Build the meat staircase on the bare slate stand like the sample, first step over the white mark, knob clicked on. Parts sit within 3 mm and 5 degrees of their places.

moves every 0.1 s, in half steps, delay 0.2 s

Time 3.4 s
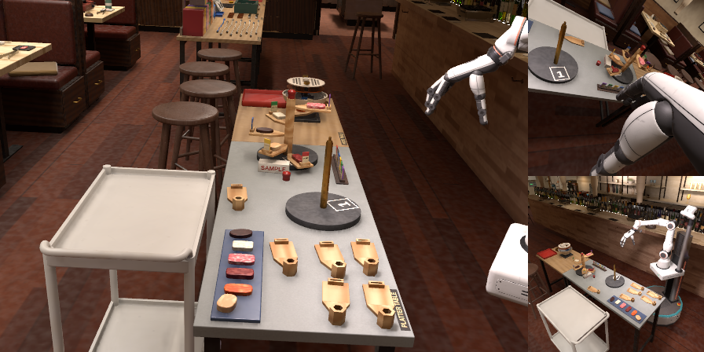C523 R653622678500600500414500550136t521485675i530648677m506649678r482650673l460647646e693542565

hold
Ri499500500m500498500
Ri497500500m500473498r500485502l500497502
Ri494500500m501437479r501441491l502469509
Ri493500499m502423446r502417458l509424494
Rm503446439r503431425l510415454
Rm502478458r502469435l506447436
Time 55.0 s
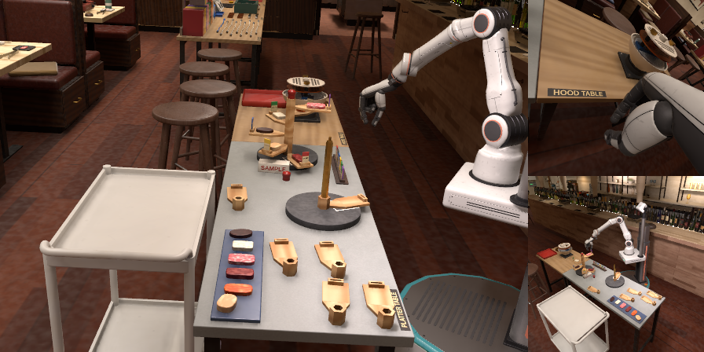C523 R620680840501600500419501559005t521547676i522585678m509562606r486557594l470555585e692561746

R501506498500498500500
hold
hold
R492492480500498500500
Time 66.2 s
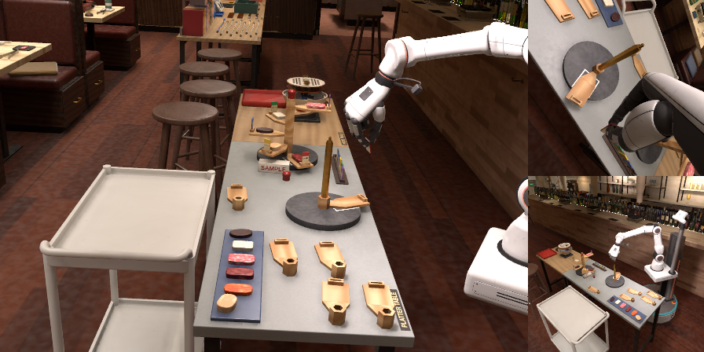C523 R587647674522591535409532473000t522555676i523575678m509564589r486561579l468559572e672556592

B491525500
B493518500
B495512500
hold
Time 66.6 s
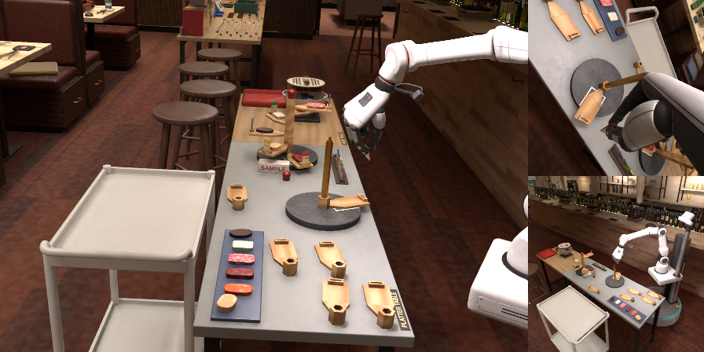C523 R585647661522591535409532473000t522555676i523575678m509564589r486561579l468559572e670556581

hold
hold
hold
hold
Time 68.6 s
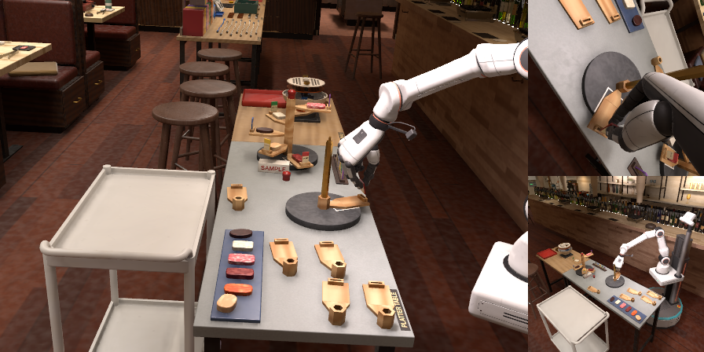C523 R584674659522591535409532473000t522555676i523575678m509564589r486561579l468559572e663559584

R502508501497502505500
R502508501
R503508500499500502500
R501506498
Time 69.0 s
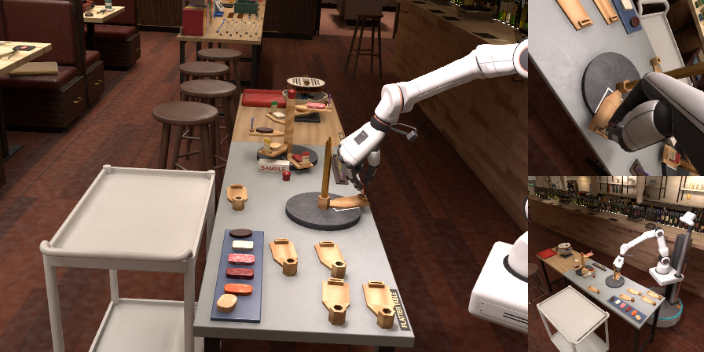C523 R584675659519593532408529473000t522555676i523575678m509564589r486561579l468559572e663559585

hold
hold
hold
R500498500499500502500
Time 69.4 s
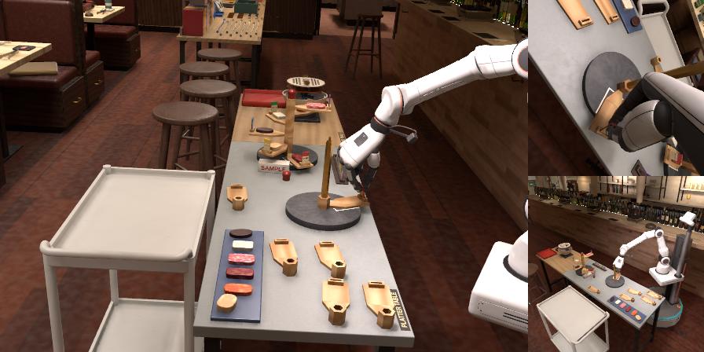C523 R583676659519593532408528472000t522555676i523575678m509564589r486561579l468559572e663559586

R500498500498498503500
R503496500495498507500
R508496499495498511500
R513496499494496515500
R514498500492496519500
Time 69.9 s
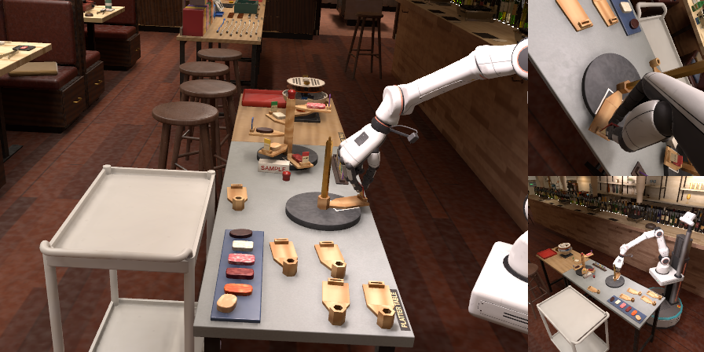C523 R583676659516594530408525471000t522556676i523575678m509564589r486561579l468559572e663559586

R515498503488496521500
R515500506483496520500
R512498511480496515500
R509500516476498510500
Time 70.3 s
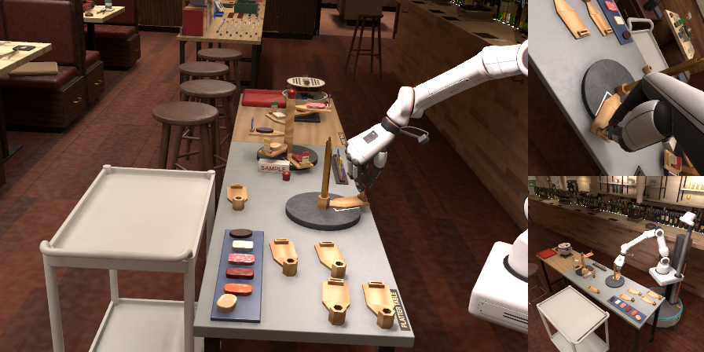C523 R585676659500597523406508466000t522556675i523575678m509564589r486561579l468559572e667559588

R503502517473498503500
R499504516473498496500
R496506512479498492500
R499510509489498492500
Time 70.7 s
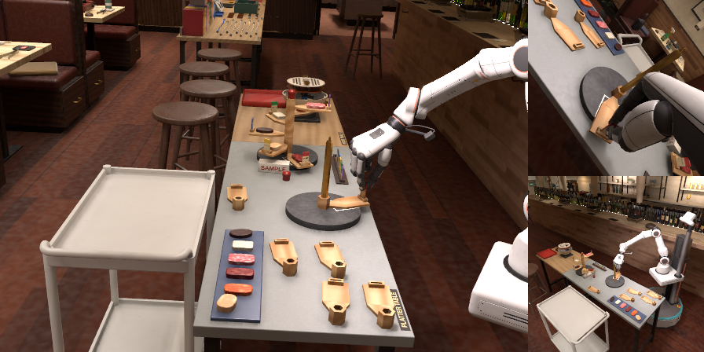C523 R586676661494600508407497464000t522556675i523575678m509564589r486561579l468559572e665562596

R502498497504500501500
hold
hold
hold
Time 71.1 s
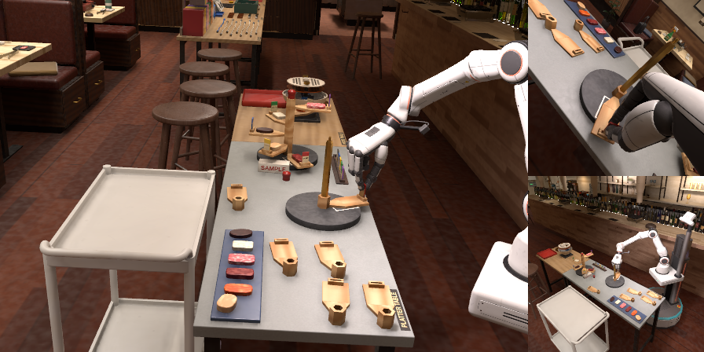C523 R586676662497600500407497463000t522556675i523575678m509564589r486561579l468559572e662565601

hold
hold
R501492498
R501486498
R496488495507502493500
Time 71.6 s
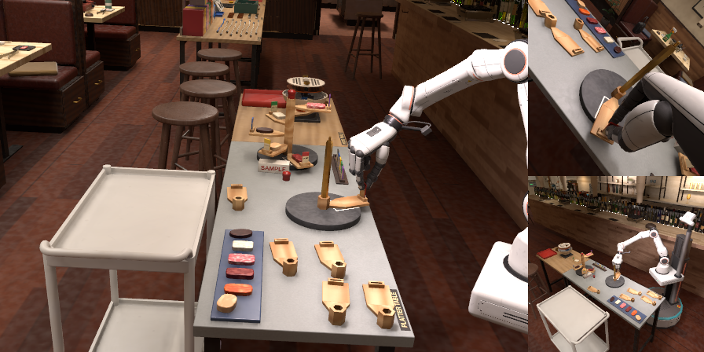C523 R586676662496600501407497463000t522556675i523575678m509564589r486561579l468559572e663564599

R493494493513506485500
R489494488517506480500
R488494486519506477500
R488494489517506480500
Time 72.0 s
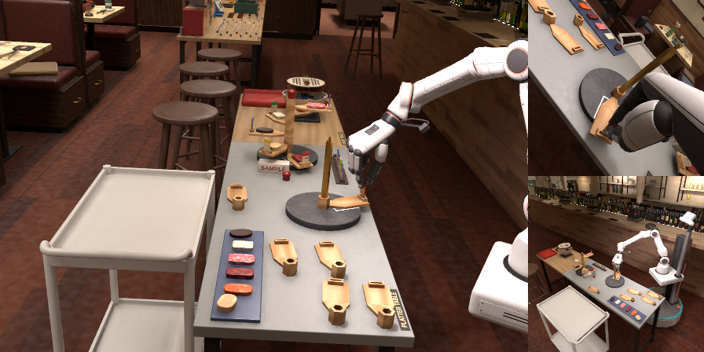C523 R585674661504600507406506466000t522556675i523575678m509564589r486561579l468559572e663562595

R491496491513504485500
R498496496
hold
hold
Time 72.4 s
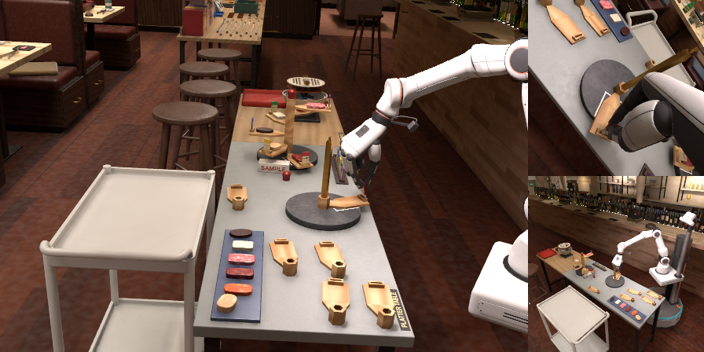C523 R584674660518597517407522471000t522556675i523575678m509564589r486561579l468559572e661561591

hold
hold
R500504500
R500508500499500502500
R502508501
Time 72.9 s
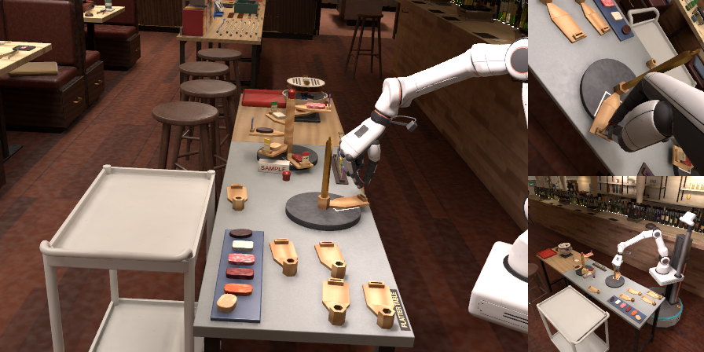C523 R584673660518597517407522471000t522556675i523575678m509564589r486561579l468559572e661561591

R502506501
R502508501
R503508500
hold
